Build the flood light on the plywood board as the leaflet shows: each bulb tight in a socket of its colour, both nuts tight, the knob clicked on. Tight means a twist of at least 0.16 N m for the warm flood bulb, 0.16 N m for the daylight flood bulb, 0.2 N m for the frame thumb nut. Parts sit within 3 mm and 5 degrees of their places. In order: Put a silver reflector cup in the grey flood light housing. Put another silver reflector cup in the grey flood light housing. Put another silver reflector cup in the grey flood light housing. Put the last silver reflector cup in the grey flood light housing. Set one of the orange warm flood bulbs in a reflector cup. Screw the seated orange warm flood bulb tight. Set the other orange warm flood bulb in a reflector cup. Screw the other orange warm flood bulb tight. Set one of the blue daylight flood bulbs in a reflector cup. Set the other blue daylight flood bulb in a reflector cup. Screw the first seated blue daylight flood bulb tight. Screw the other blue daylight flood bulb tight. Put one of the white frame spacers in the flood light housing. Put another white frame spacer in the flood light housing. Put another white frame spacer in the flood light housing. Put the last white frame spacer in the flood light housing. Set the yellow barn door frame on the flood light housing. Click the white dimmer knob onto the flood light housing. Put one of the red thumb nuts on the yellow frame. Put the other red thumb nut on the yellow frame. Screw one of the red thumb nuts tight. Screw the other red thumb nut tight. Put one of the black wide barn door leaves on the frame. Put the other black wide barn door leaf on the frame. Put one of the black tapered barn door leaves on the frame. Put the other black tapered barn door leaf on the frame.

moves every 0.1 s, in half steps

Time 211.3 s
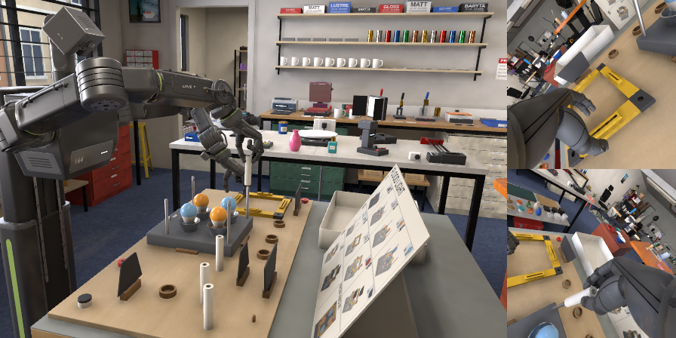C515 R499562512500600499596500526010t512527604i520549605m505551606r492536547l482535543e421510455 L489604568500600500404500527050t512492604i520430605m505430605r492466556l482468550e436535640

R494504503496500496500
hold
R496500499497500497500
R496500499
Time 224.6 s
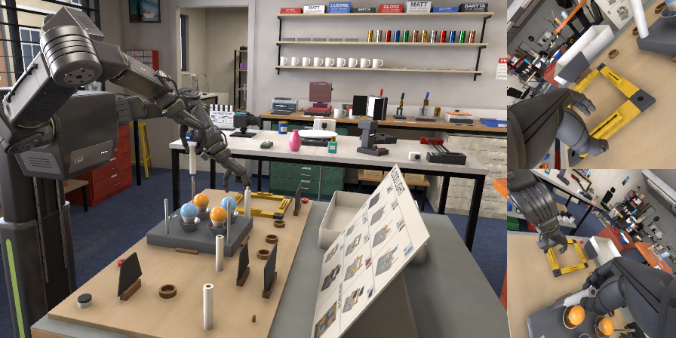C515 R458558525499600500596501526011t512525605i520548605m505550605r491535548l482534544e409497449 L489604568500600500404500527050t512492604i520430605m505430605r492466556l482468550e437535640

hold
hold
R497498497
R496498496
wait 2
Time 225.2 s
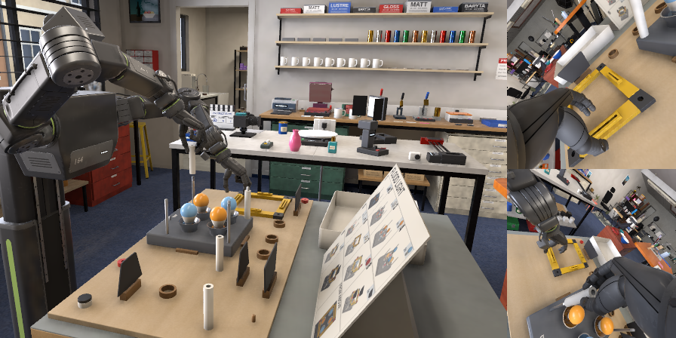C515 R458558524499600500596501526011t512525604i520548605m505550605r491535548l482534544e409497449 L489604568500600500404500527050t512492604i520430605m505430605r492466556l482468550e437535640

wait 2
R497502500499500499500
R499504501497500500500
R499506501496500499500
R499506501496500499500
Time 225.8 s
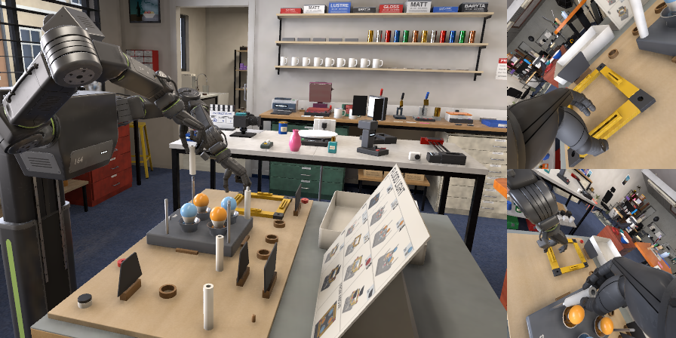C515 R458559524500600499596501526011t512525604i520548605m505550605r491535548l482534544e409497449 L489604568500600500404500527050t512492604i520430605m505430605r492466556l482468550e437535640

R497504500496500499500t501507498r500500501
hold
hold
hold
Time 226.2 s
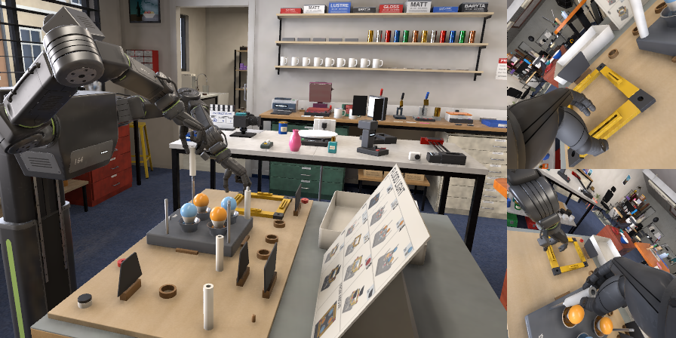C515 R458559525500600497596501526011t513525604i520548605m505550605r491535549l482534544e409497450 L489604568500600500404500527050t512492604i520430605m505430605r492466556l482468550e437535640

hold
R499500499
R499502499
R499506499
R499512499
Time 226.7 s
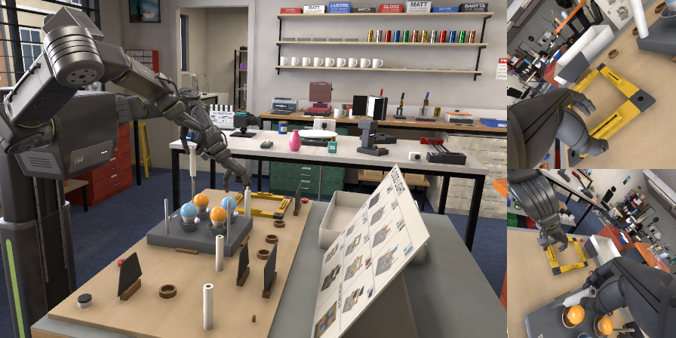C515 R459560525500600497596501526011t513525604i520548605m505550605r491535549l482534544e410497450 L489604568500600500404500527050t512492604i520430605m505430605r492466556l482468550e437535640

R497514497
R497514497
R497510497
hold
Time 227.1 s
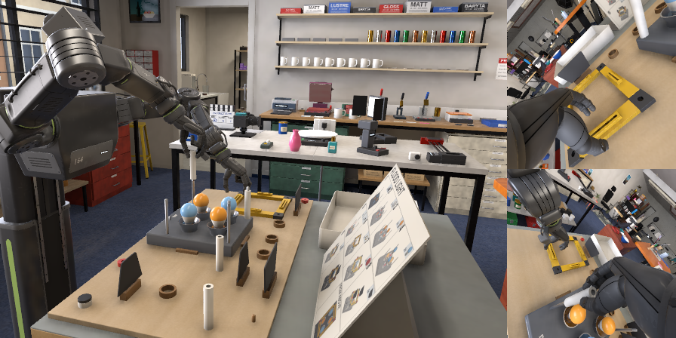C515 R459562524500600497596501526011t513525604i520548605m505550605r491535549l482534544e410498450 L489604568500600500404500527050t512492604i520430605m505430605r492466556l482468550e437535640

hold
R497500500
hold
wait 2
R496510499t501509498i499496499m500495498
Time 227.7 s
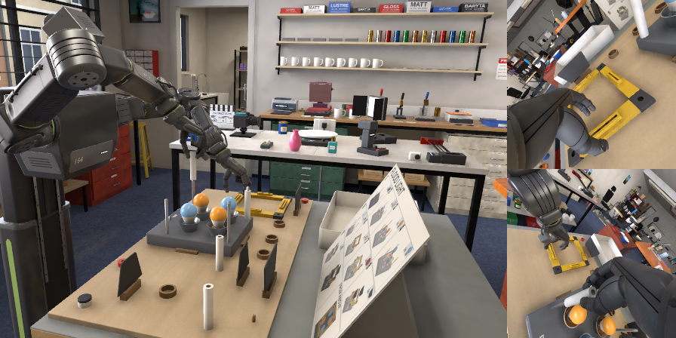C515 R459563525500600497596501526011t513525604i520548605m505550605r491535549l482534544e411498451 L489604568500600500404500527050t512492604i520430605m505430605r492466556l482468550e437535640

R496524499t502510498m500494498r500501499
R496542499r500501498l500501499
R496554499i499495498e519520506
R497568500t500512497m500494497e524528509
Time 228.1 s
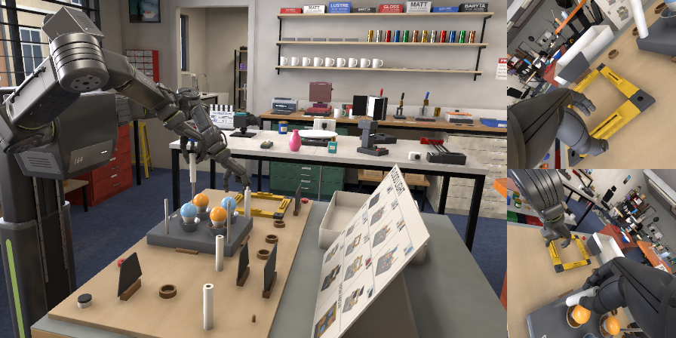C515 R459566525500600497597501526010t514526605i520547605m505549605r491536548l481535544e413500451 L489604568500600500404500527050t512492604i520430605m505430605r492466556l482468550e437535640

R497574500t499510497i499497498e526532510
R499576499i499497499
R496574499
R496564499r500500499
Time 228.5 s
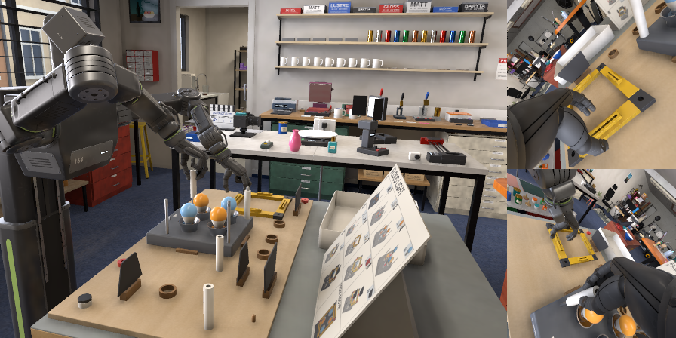C515 R459581525500600497596501526010t514526605i520547605m506549605r491536547l481535543e417506453 L489604568500600500404500527050t512492604i520430605m505430605r492466556l482468550e437535640

R496552499
R497534497
R497520497
hold
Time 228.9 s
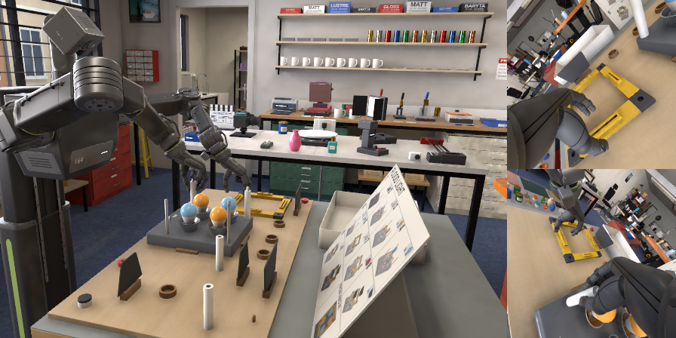C515 R459588525500600497596501526010t514526605i520547605m506549605r492536547l481535543e420511453 L489604568500600500404500527050t512492604i520430605m505430605r492466556l482468550e437535640

hold
hold
Rt498509498
hold
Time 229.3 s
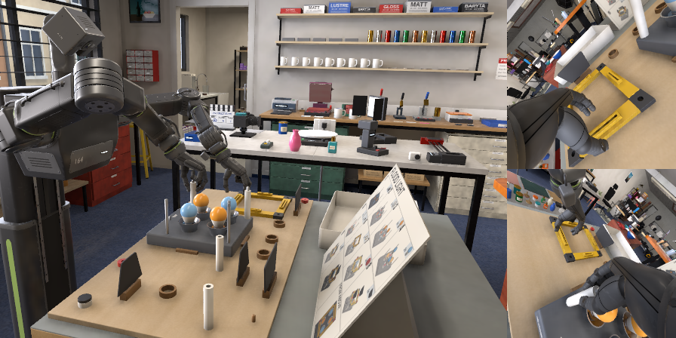C515 R459588525500600497596501526010t514526605i520547605m506550605r492536547l481535543e420511453 L489604568500600500404500527050t512492604i520430605m505430605r492466556l482468550e437535640

hold
R497498500500502500500t499505499i500498500m500497499
Rt501500500i500501500m500499500
Rt500499500m500501500
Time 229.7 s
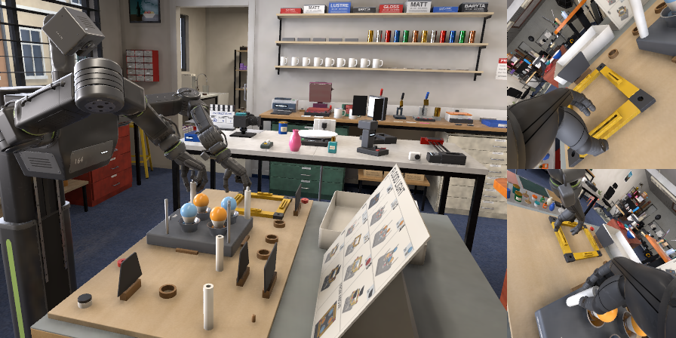C515 R459588525500600497597501525012t514525605i520548605m506550605r492536547l481535543e420511453 L489604568500600500404500527050t512492604i520430605m505430605r492466556l482468550e437535640

R497496497t500499500i500502500m500502500
R497486497t500498500i500503500m500502500
R497474497t500497500i500503500m500503500e490480499
R500454492t499493500i500511500m500508500r500499503l501499502
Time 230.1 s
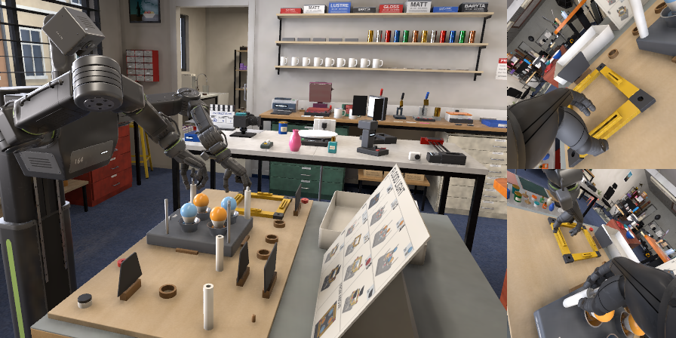C515 R459586525500600497597501525018t514522605i520551605m506553605r492536547l481535543e419510453 L489604568500600500404500527050t512492604i520430605m505430605r492466556l482468550e437535640

R505440477500498500500t499495499l500499502
R515446443t499497499r500499506l501498505
R526462407m499502500r500499504l500500503
R535478380503500500500r500500503l500500503e442506416
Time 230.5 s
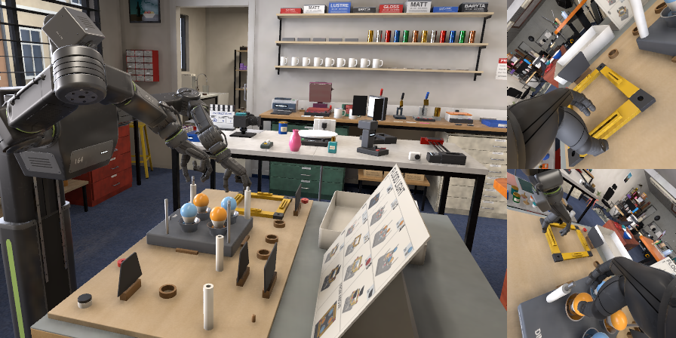C515 R461578517500600497596501526029t513518604i520560605m506560605r492535552l482533547e413506446 L489604569500600500404500527050t512492604i520430605m505430605r492466556l482468550e437535640

R539484370r500500502l500500501e438508417
R539486367l500500501
R538486368r500500502l500500501
R538486368501500499500
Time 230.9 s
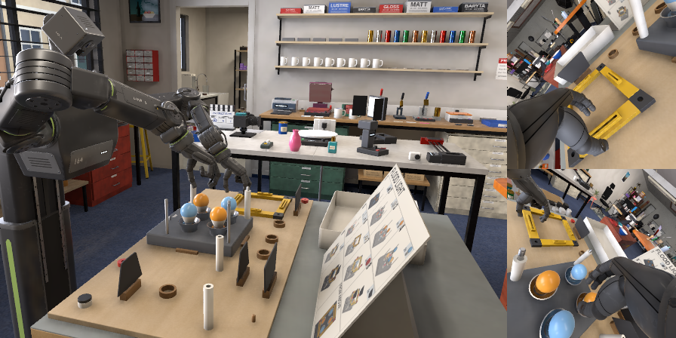C515 R469576493500600498596501526029t513518604i520560605m505560605r492534554l481534549e403508432 L489604568500600500404500527050t512492604i520430605m505430605r492466556l482468550e437535640

R539486370
R541486368r500499501l501500501
R539488367500500500500l501499501e463526463
R538494371e471528470
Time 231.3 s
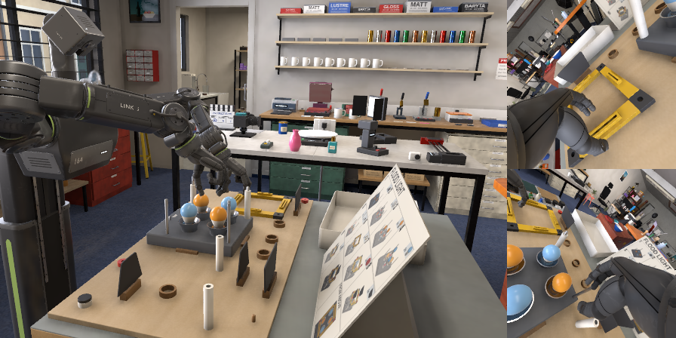C515 R476574474500600499596500527030t513518604i520560605m505560605r492534556l482533550e395513423 L489604568500600500404500527050t512492604i520430605m505430605r492466556l482468550e437535640

R535506377500500500500e481530477
R530536397e492538482
R523564420e504544487
R512574451e510540493
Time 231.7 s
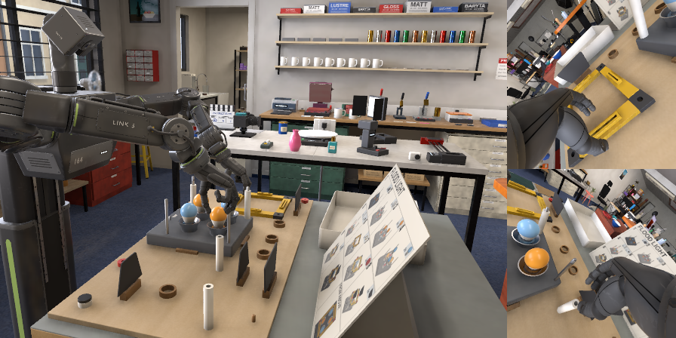C515 R482578456499600500596501527030t513518604i520560605m505560605r492534556l482533550e393519420 L489604568500600500404500527050t512492604i520430605m505430605r492466556l482468550e437535640

R506566476e511532497
R501544493501502499500e508520500
R497526500
hold
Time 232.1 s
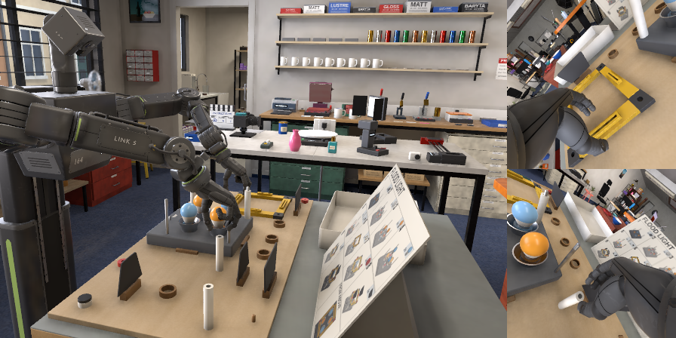C515 R483588453500600500597500526030t513518604i520560605m505560605r492534556l482533550e394523419 L489604568500600500404500527050t512492604i520430605m505430605r492466556l482468550e436535640

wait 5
R499498501
hold
R499498501
hold
hold
R497506503
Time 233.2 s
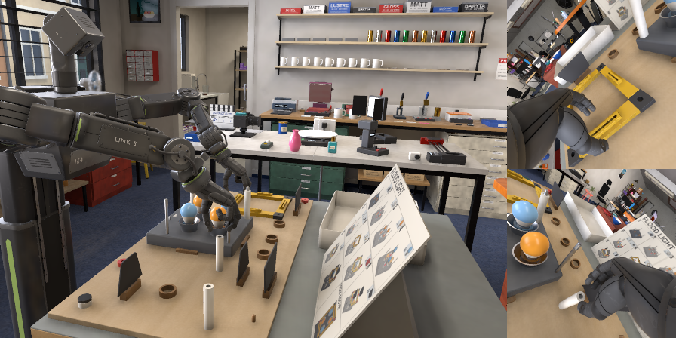C515 R483588453500600500597500526030t513518604i520560605m505560605r492534556l482533550e394523419 L489604568500600500404500527050t512492604i520430605m505430605r492466556l482468550e436535640

R497516503
R497530503
R499538501
R499538501
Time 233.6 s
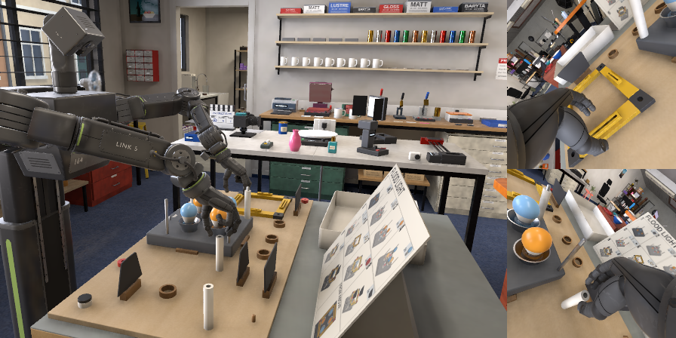C515 R483592454500600500597500526030t513518604i520560605m505560605r492534556l482533550e395525420 L489604568500600500404500527050t512492604i520430605m505430605r492466556l482468550e436535640

R499532501
R497520500
R497512500
hold
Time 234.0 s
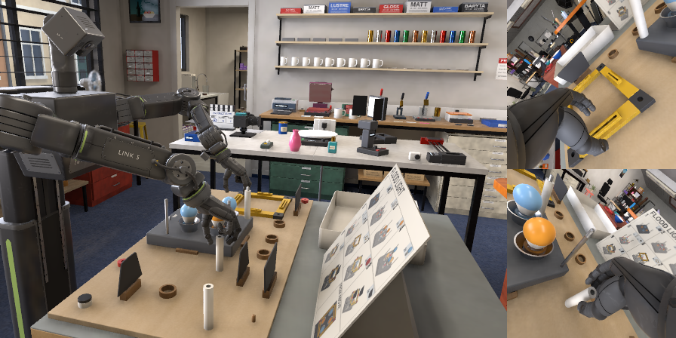C515 R483596454500600500597500526030t513518604i520560605m505560605r492534556l482533550e396527420 L489604568500600500404500527050t512492604i520430605m505430605r492466556l482468550e436535640

hold
hold
Rt500502500i500497500m500497500
Rt500504500i500494500m500495500
Rm500495500
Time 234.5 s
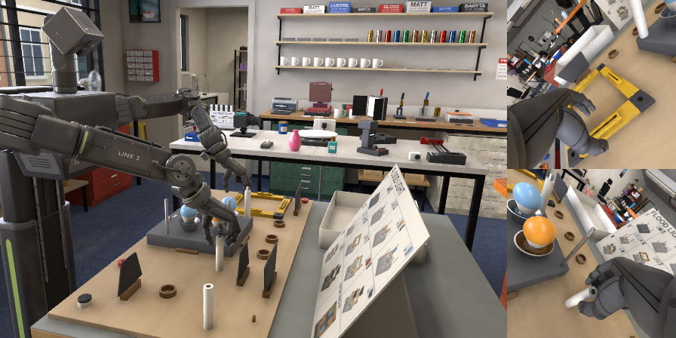C515 R483597454500600500597500526026t513520604i520558606m505557605r492534556l482533550e396527420 L489604568500600500404500527050t512492604i520430605m505430605r492466556l482468550e436535640

Rt499504500i500494500m500495500
Rt499504500i500494500m500495500
Ri500494500m500495500
Rt500504500i500494500m500495500
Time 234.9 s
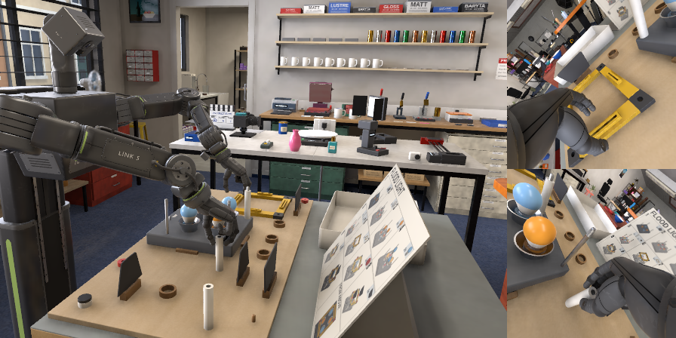C515 R483597454500600500597500526016t512524604i520551606m505552605r492534556l482533550e396527420 L489604568500600500404500527050t512492604i520430605m505430605r492466556l482468550e436535640

Rt500504500i500494500m500494500
Rt500499500i500494500m500500499
Rt500502499i499497499m500498499
Rt501508498i499497498m500496498r500500499l500500499
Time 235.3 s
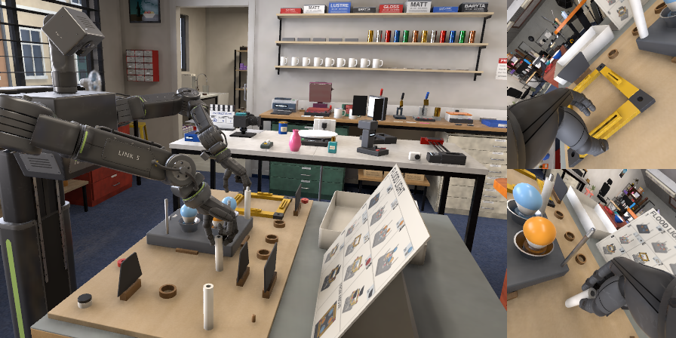C515 R483597454500600500597500526013t512523605i521545606m505550605r492534556l482533550e396527420 L489604568500600500404500527050t512492604i520430605m505430605r492466556l482468550e436535640

Rt501510498r500500497l500500498
R497498500t501508498i500499499m500497499
R497492500i499498499l501500498
R497482500i499497499m500496498r500500498l501500498
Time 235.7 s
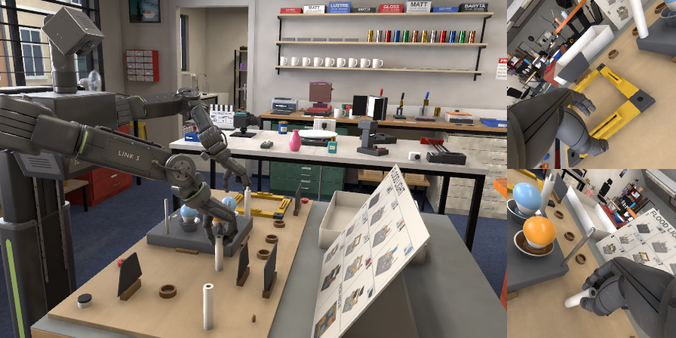C515 R483596454500600500597500526011t513525604i520547605m505550606r492533553l482533548e396527420 L489604568500600500404500527050t512492604i520430605m505430605r492466556l482468550e436535640

R497468500r500500498
R497452500r500500498l500501498e496480502
R497424500e490468502
R499396501e486458503
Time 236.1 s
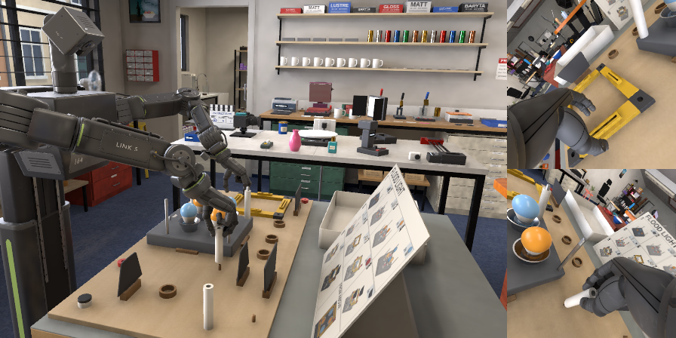C515 R483589454500600500597500526011t513525604i520547605m505549605r492533551l482533546e394524419 L489604568500600500404500527050t512492604i520430605m505430605r492466556l482468550e436535640

R499376501r500501499l500501499e485456505
R499370504e488456508
R502372518t500508498r500501499e498454514
R507384539t501509498m500495498r500501499l500500499e512452525
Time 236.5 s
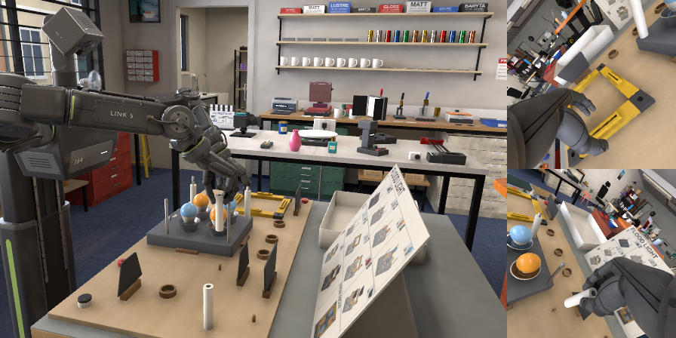C515 R483569454500600500597500526011t513525604i520547605m505549605r492534550l482534545e392516420 L489604568500600500404500527050t512492604i520430605m505430605r492466556l482468550e436535640

R515408572t500508498r500501498e532454538
R522436594500498503500t500507498m500496498e547460549
R520470587e545472545
R514494565m499496498
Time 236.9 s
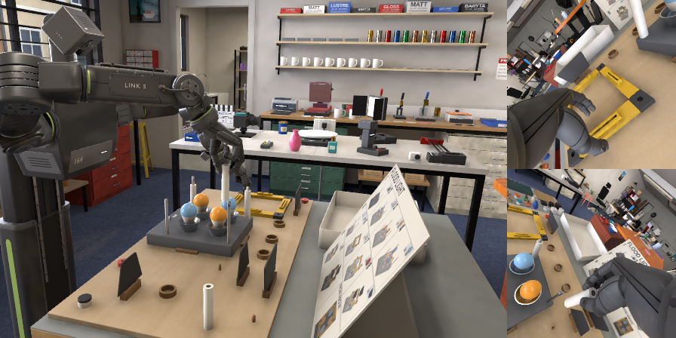C515 R486557467499600500596501526011t513525604i520547605m506549605r492535548l482534544e397509427 L489604568500600500404500527050t512492604i520430605m505430605r492466556l482468550e437535640

R505506535r500500501l500500501
R500508514
R497506503
R497504500
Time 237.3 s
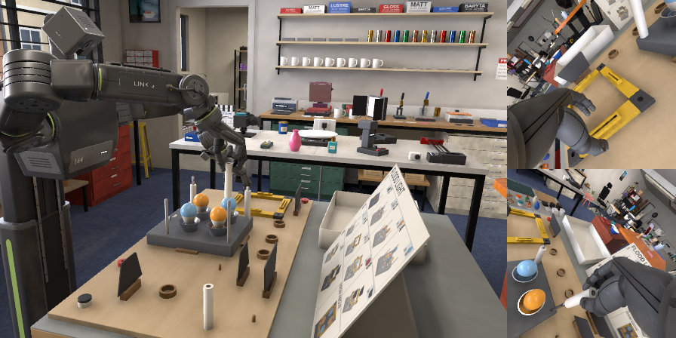C515 R487558472499600500596501527011t513525604i520547605m505549605r492535549l482534545e400508429 L489604568500600500404500527050t512492604i520430605m505430605r492466556l482468550e437535640

hold
hold
hold
hold
R497502500497500497500
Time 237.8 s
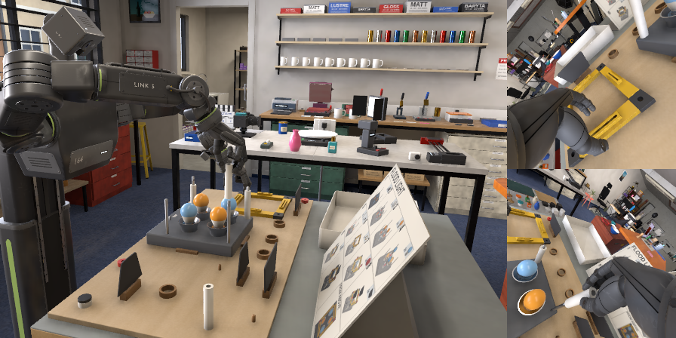C515 R487558472499600500596501527011t513525604i520547605m505549605r492535549l482534545e400509429 L489604568500600500404500527050t512492604i520430605m505430605r492466556l482468550e436535640

R497506503
R497506503496500496500
hold
hold
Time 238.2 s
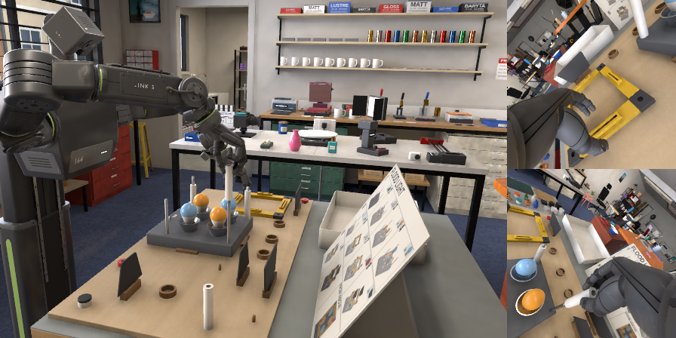C515 R488559472501600498596500527011t513525604i520547605m505549605r492535549l482534545e400508429 L489604568500600500404500527050t512492604i520430605m505430605r492466556l482468550e437535640

R497500500
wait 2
R497502500
R496504499
R496508499
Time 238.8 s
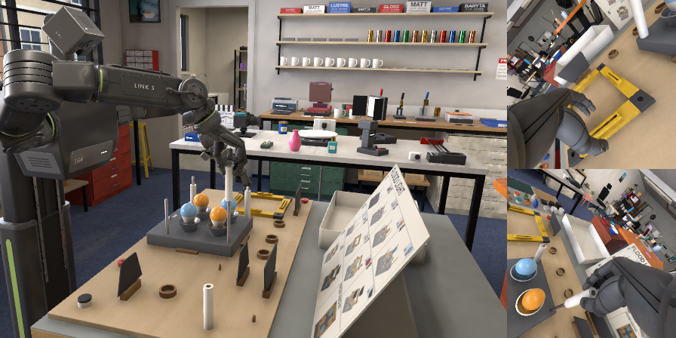C515 R488560472501600498596500527011t513525604i520547605m505549605r492535549l482534545e400508429 L489604568500600500404500527050t512492604i520430605m505430605r492466556l482468550e437535640

R496512499
R497514500
R497514500
hold
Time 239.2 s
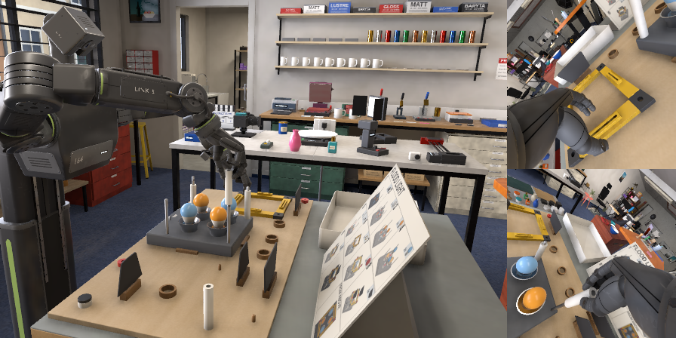C515 R487562472501600498596500527011t513525604i520547605m505549605r492535549l482534545e400509429 L489604568500600500404500527050t512492604i520430605m505430605r492466556l482468550e437535640

R497506500
hold
R497500500
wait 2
R497514500t500509498m500494497r500500499l500500499
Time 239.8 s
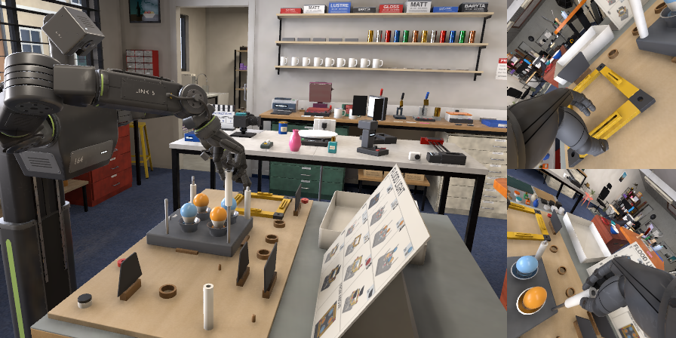C515 R487563472501600498596500527011t513525604i520547605m505549605r492535549l482534545e400510429 L489604568500600500404500527050t512492604i520430605m505430605r492466556l482468550e437535640

R497534500
R497558500r499501498
R500574500t500510498l500501499e516524501
R499588499e520528502
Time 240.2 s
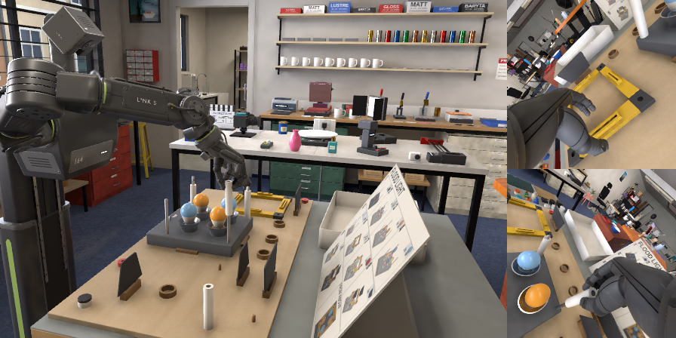C515 R488571472501600498596500526011t513525604i520547605m505549605r491536548l481534544e401513429 L489604568500600500404500527050t512492604i520430605m505430605r492466556l482468550e437535640

R497592500e520530502
R496582502
R497564500
R497542500
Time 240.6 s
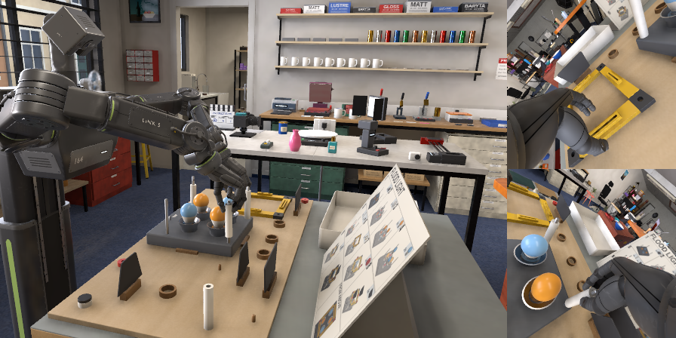C515 R488583472500600498596500527010t513525605i520547605m505549605r491536547l481535543e404517429 L489604568500600500404500527050t512492604i520430605m505430605r492466556l482468550e437534640

R497526500
hold
hold
hold
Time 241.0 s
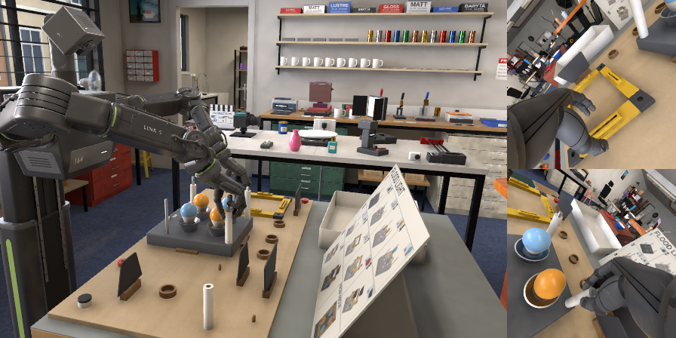C515 R488588472501600498596500527010t512525605i520547605m505549605r491536547l481535543e405519429 L489604568500600500404500527050t512492604i520430605m505430605r492466556l482468550e437534640

Rt500507498m500495498
R497500500500498500500t500502500i500499500m500498500
R497500500500500500500t500499500i500501500m500501500
R497496500t500499500i500502500m500501500
R496486499t500498500i500502500m500502500
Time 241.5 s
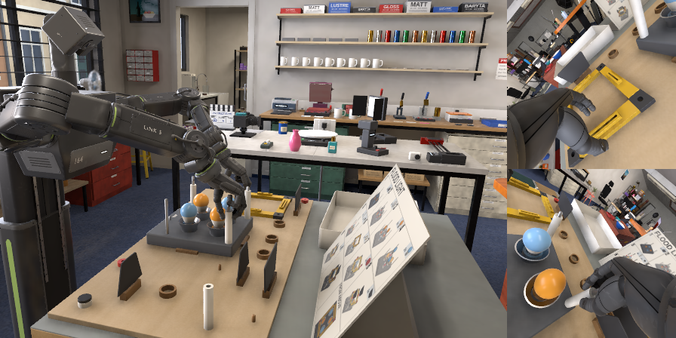C515 R488588472500600498596500527014t512524605i520548606m505551606r491536547l481535543e405519429 L489604568500600500404500527050t512492604i520430605m505430605r492466556l482468550e437534640

R499470499500498500500t500498500i500503500m500502500
R499440499500500500500t500495500i500507500m500506500r500499501l500500501
R497416494t500494500i500511500m500508500r500498503e483468501
R493416463t500496500r500499502l500499503e470474488
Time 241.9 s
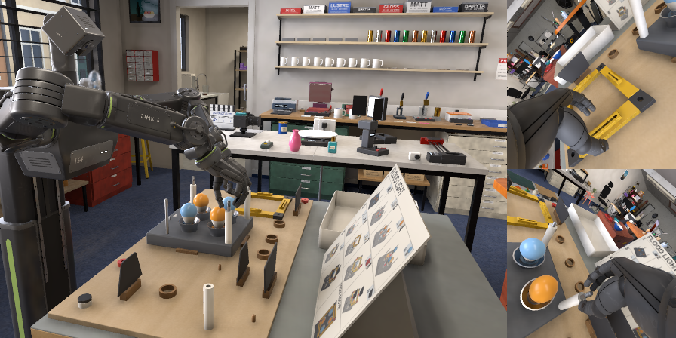C515 R488578472501600498596500527026t512519605i520556606m505558606r491535549l481535544e403516428 L489604568500600500404500527050t512492604i520430605m505430605r492466556l482468550e437535640

R489436427r500499505l501498505e459492473
R486470392e453516459
R484500370e452534455
R484520359503500500500r500500502e453542456
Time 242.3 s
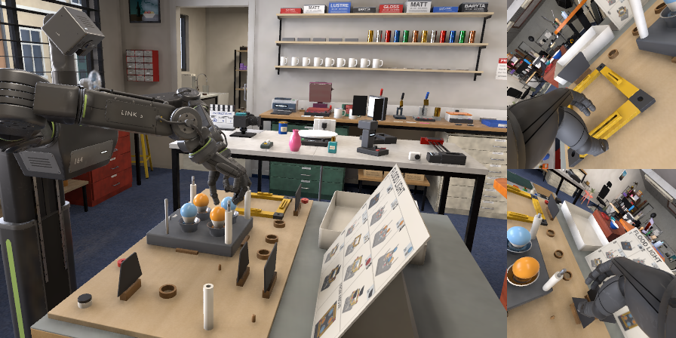C515 R486573455500600499596500527030t512518605i520560606m505560606r491534553l482533549e396516423 L489604568500600500404500527050t512492604i520430605m505430605r492466556l482468550e437535640

R482528358r500500502l500500501
R482528358
R482528358
R482528358
